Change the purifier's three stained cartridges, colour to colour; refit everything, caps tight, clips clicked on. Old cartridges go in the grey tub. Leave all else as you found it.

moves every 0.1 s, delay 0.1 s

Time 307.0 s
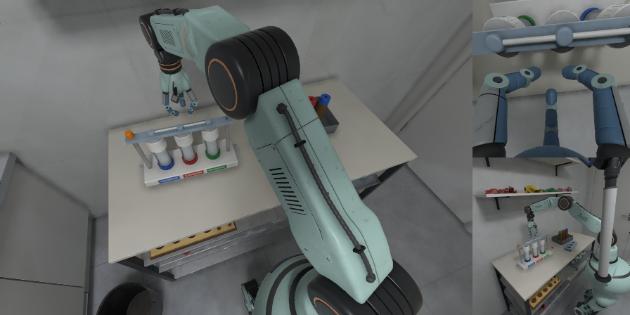C555 R462627386500600501406500534035t500475646i522513647m478513647e510547315 E481555

R550523524500504500500
R551524522500503500500
R549526519500503500500
R549529517500504499500
R549532515500504499500
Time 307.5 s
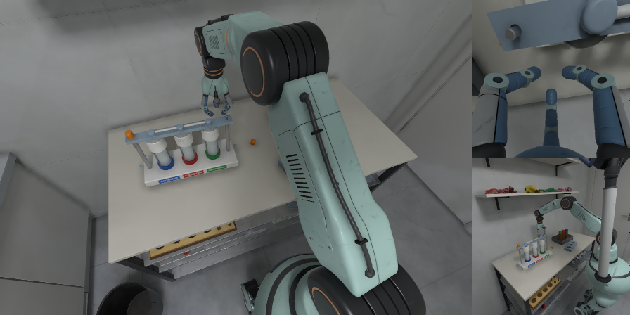C555 R489641398500600500408500540035t500475646i522513647m478513647e522548323 E481555

R549533513500503500500
R547535510500502500500
R546537508500502500500
R542541507500502500500
R537543505500502499500
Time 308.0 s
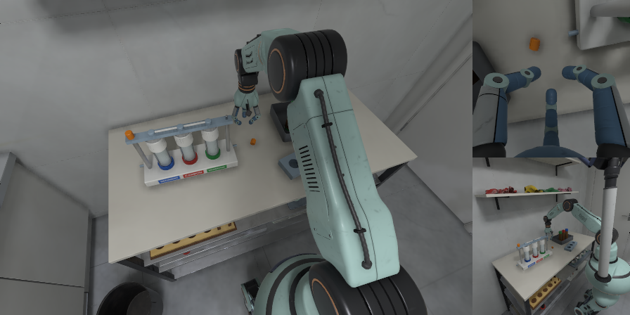C555 R515661404499600499410500544035t500475646i522513647m478513647e532555331 E481555

R525539503
R514531501
R505517500
R501506500
hold
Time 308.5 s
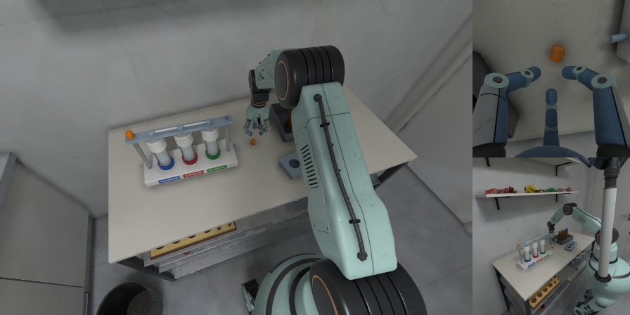C555 R522675405500600500411500545035t500475646i522513647m478513647e535562335 E481555

hold
R499496498500509500500t500496501i503501500m497502500
R499494496500519500500
R499496494501531500500t500497500
R499500492500540500500i501501500
R498501492500544500500
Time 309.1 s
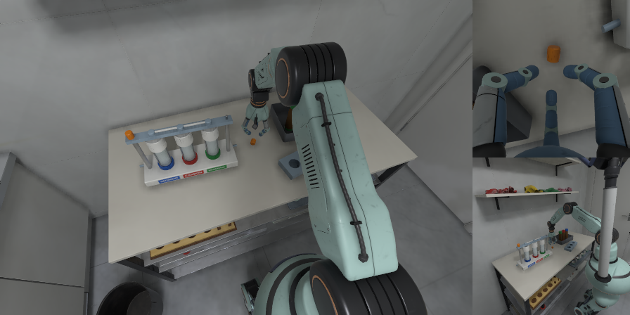C555 R522673403500600500432500574041t500471647i525514647m475515647e535559334 E481555

R498502492500546500500
R498502491500547500500
R497501490500544500500
R496502491500534500500
R496502492500524500500
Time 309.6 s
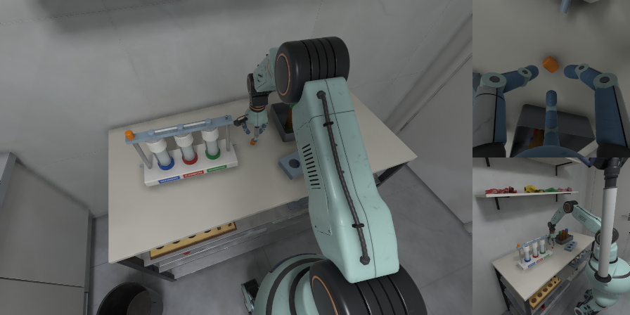C555 R520674398500600500509500600042t500471646i525515647m475515647e534556332 E481555

R498502495500512500500
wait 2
R500500500500500500500
hold
Rt500504500i501501500m499500500
hold
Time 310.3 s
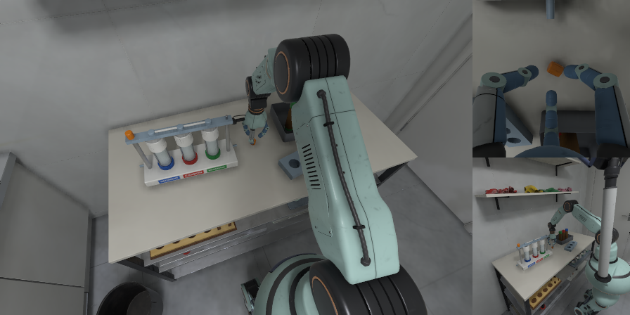C555 R520675396500600500525500597042t500471646i525515647m475515647e533556332 E481555

hold
hold
hold
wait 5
R500512500500496500500
R500523499500492500500
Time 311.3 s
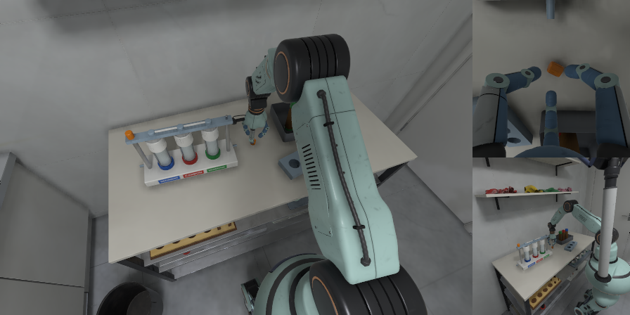C555 R520677396500600500523500597041t500475646i526515647m474515647e533557332 E481555

R500524499500494500500
R500518500
R500510500
hold
hold
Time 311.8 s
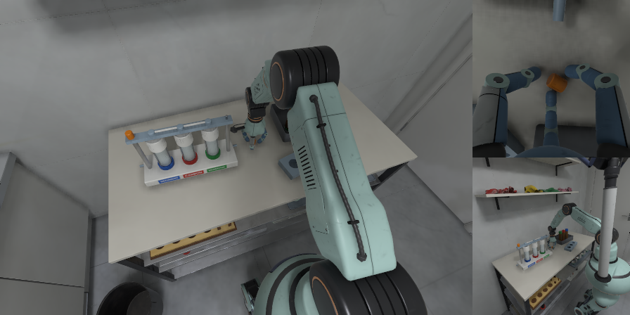C555 R520685396500600500518500598041t500475646i526515647m474515647e533562335 E481555

hold
Ri498498501m503499501
hold
Ri498498501
Ri497499501m502498501
Ri497499501m502498501
Rm502498501
Ri498498500m503499500
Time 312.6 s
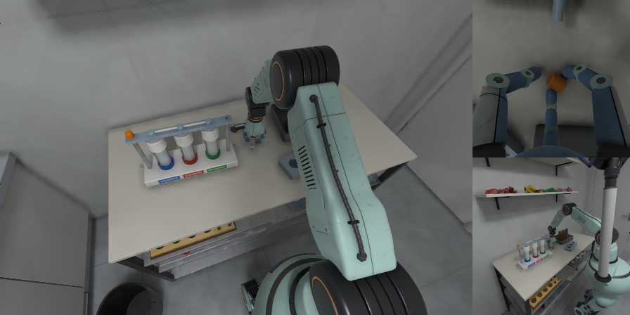C555 R520685396500600500518500598035t500475646i523513649m478513649e533562335 E481555

Ri498498500m503499500
Ri498498500m503499500
Ri497499500m503498500
Ri497499500m503498500
Ri497499500m503498500
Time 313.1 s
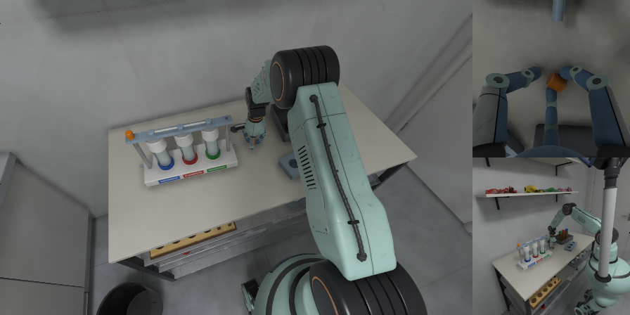C555 R520685396500600500518500598029t500475646i519511649m482511649e533562335 E481555

Ri497498500m504498499
Ri497498500m504498499
R500496500i497498500m504497499
R500488500i496498499
R501485500501504502500i495499499m503499499
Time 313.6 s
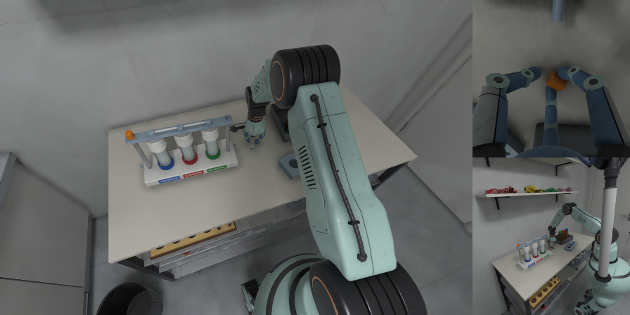C555 R520682396500600500518500598026t500475646i518509650m484508649e533560334 E481555

R501489500503511505500
R501493500505517508500
R502495500506522510500i496499499
R502496500506525512500
R501497500505526514500
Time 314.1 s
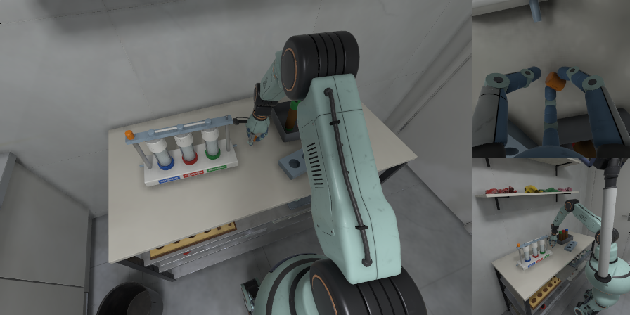C555 R520678396486598511550497587026t500475646i517509650m484508649e538553331 E481555

R502497501504526515500
R502498500503525515500
R502499500502525516500
R501499500501525517500
R501499500500524518500
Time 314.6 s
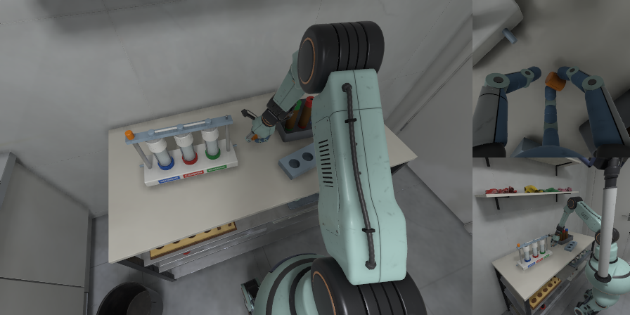C555 R520677397468591527584514553026t500475646i517509650m484508649e544550329 E481555

R500499500500523519500
R501499501499522519500
R501498501498522520500
R502498501497521521500
R501499501496520522500
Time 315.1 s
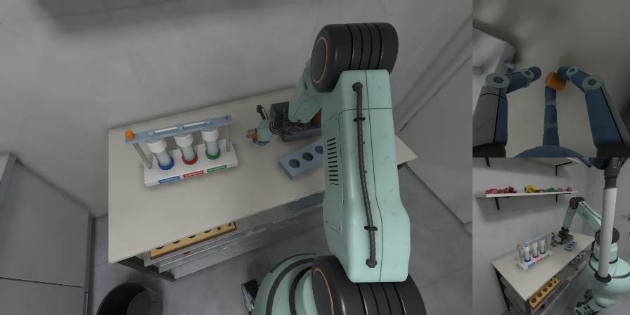C555 R520676397451577541587548515026t500475646i517509650m484508649e549551331 E481555

R501500501495519523500
R501500501495518523500
R502499501494517523500
R501500500493516524500
R501501500493514523500
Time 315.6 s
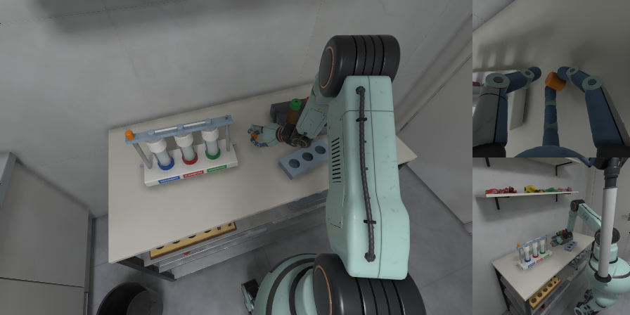C555 R521675398437557553557580481025t500475646i517509650m484508649e555558335 E481555

R501502500494511520500
R500506501496508514500
R500514500498503507500
R500518500
R500516500500500500500
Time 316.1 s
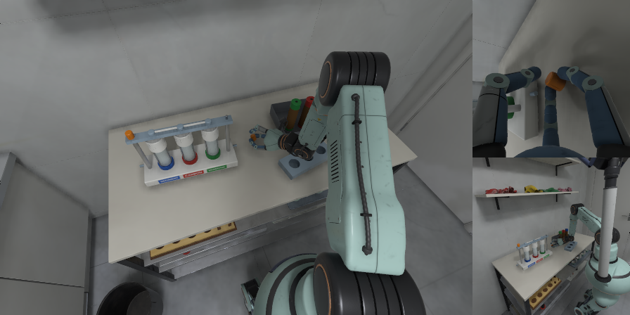C555 R521680398432547557536588470025t500475646i517509650m484508649e558567339 E481555

R501511499
R503507497
R504503497
hold
hold
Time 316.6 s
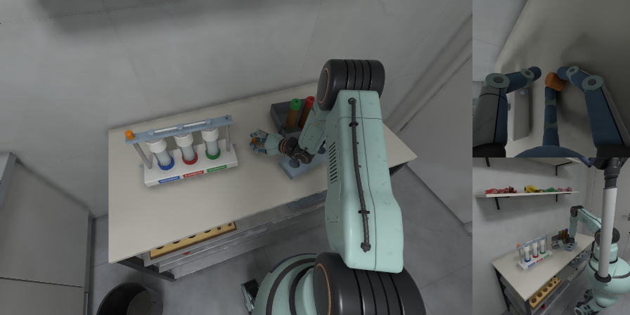C555 R522683398432547557536588470025t500475646i517508650m484508649e559570340 E481555

hold
Ri503502500m497501500
hold
Rm498502500
Ri502502499m498502499
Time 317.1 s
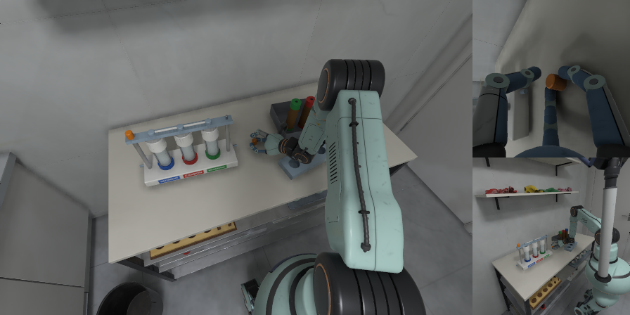C555 R522683398432547557536588470029t500475646i520510650m482509649e559570340 E481555

Ri502502499m498502499
Rm498502499
Ri502502499m498502499
Ri502502499m498502499
Ri502502499m498502499
Ri502502499m498502499
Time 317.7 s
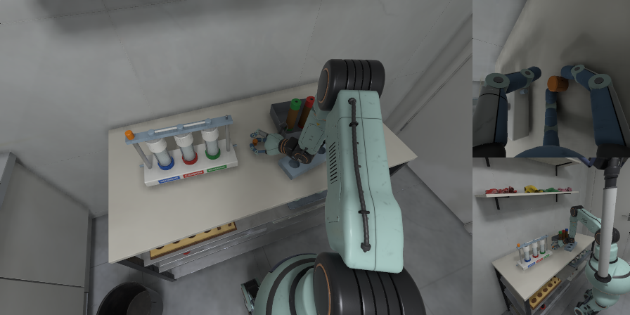C555 R522683398432547557536588470034t500475646i522513648m479512647e559570340 E481555

Ri502502499m497502499
Ri502502499m496502500
R500498499t500499500i499499499m500500501
R500489499i498499500
R500479500501499498500
R500481499505495492500
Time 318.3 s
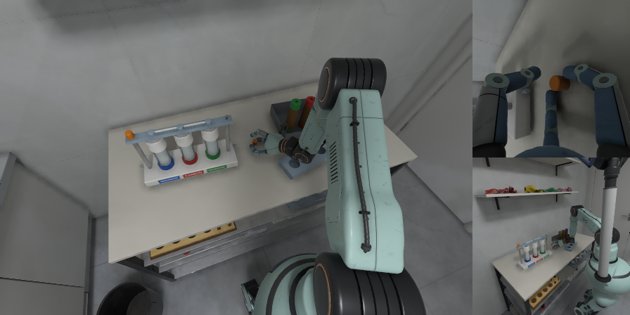C555 R522680397433547557536588470036t500474646i523513646m477513647e559565338 E481555

R500489499509490484500
R500493499512485477500
R500493498514481473500
R501494498514479473500
R500495498513478473500
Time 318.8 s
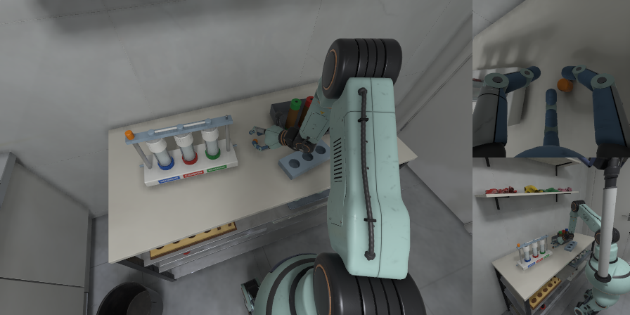C555 R522675396439560551571571502035t500474646i522513647m477513647e555555333 E481555

R500496499513476474500
R500497500512475475500
R500498500511474475500
R499498500510473476500
R500498501509473477500
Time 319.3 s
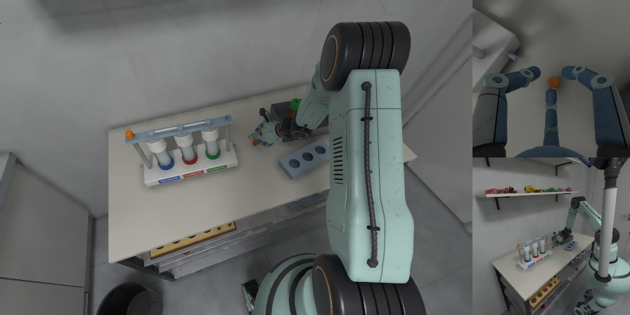C555 R523673396450576541581525553035t500474646i522513647m478513647e551548329 E481555

R500498501508472478500
R499499501507470478500
R499500501507469479500
R499500501506469480500
R500500502504468481500
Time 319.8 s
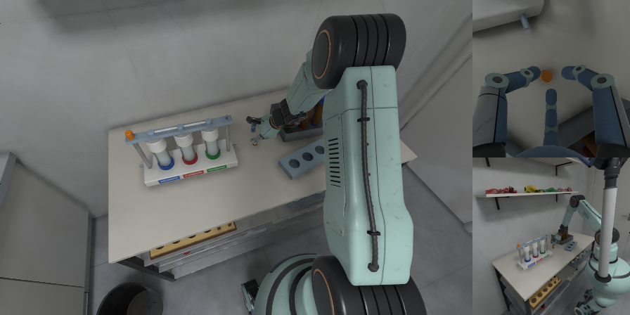C555 R523673396464588530541486590035t500474646i522513647m478513647e546546327 E481555

R499500502503467482500
R500501502502467483500
R500501501501466484500
R500501501500466484500
R500501502498465485500
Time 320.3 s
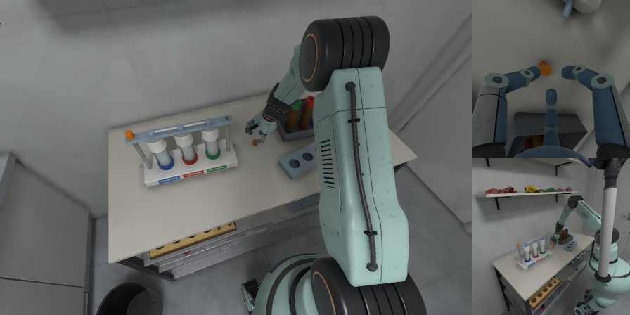C555 R523673397480596517474478594035t500474646i522513647m478513647e541549328 E481555

R499501502497465487500
R499502502496464488500
R499502502496465489500
R500503501496472491500
R500504501496480494500
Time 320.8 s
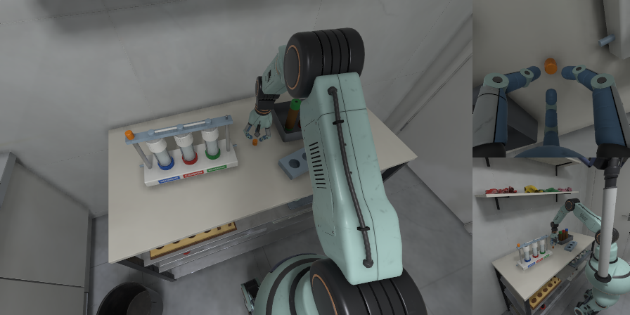C555 R523674397496600503418495557035t500474646i522513647m478513647e536555331 E481555

R500502501498489497500
R500501500
hold
hold
R498509500
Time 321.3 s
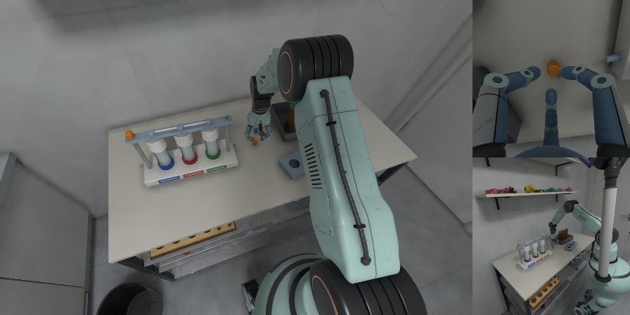C555 R523675397500600500411500545035t500474646i522513647m478513647e535556332 E481555

R496518500
R497520500
R499516500
R500509500
hold
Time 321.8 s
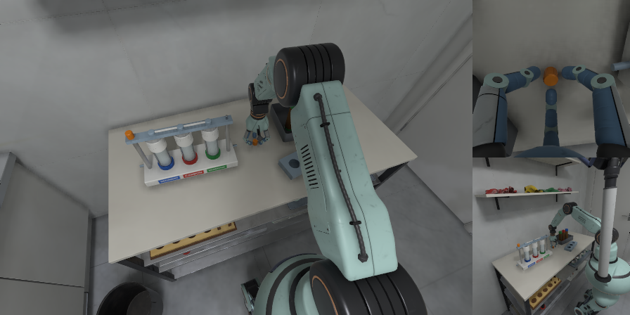C555 R522683397500600500411500545035t500474646i522513647m478513647e534562335 E481555

R500500500
hold
Rt500504500i496498500m505497499
hold
Rt500504500i496497500m505497500
Rt500504500i496497500m504498500
